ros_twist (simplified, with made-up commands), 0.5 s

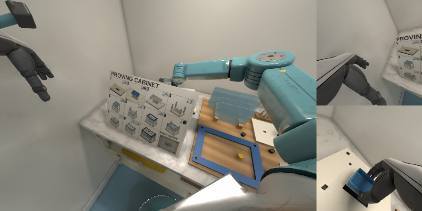R 635 -332 72, 3 0 -100, 83 -55 3, 51, tips 15 13 125, 21 78 125, 4 79 125. L 489 160 343, 0 0 -100, -98 -21 0, 96, tips 15 12 123, 21 -106 124, 4 -106 125. Base. Head -22 46. Camera 159 -30 504, 65 -26 -72, -37 -93 0

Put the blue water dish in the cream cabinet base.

right_twist: {linear: {x: -0.005, y: 0.001, z: -0.021}, angular: {x: 0.00, y: -0.10, z: 0.01}}
right_gripper: {position: 0.036}
right_thumb: {thumb_x: 0.000, thumb_y: 0.000, thumb_z: 0.000}
right_index: {index_x: 0.000, index_y: 0.000, index_z: 0.000}
right_middle: {middle_x: 0.000, middle_y: 0.000, middle_z: 0.000}
left_twist: {linear: {x: 0.000, y: 0.000, z: 0.000}, angular: {x: 0.00, y: 0.00, z: 0.00}}
left_gripper: {position: 0.096}
left_thumb: {thumb_x: 0.000, thumb_y: 0.000, thumb_z: 0.000}
left_index: {index_x: 0.000, index_y: 0.000, index_z: 0.000}
left_middle: {middle_x: 0.000, middle_y: 0.000, middle_z: 0.000}
cmd_vel: {linear: {x: 0.000, y: 0.000}, angular: {z: 0.000}}
head: {pan: 0.00, tilt: 0.00}
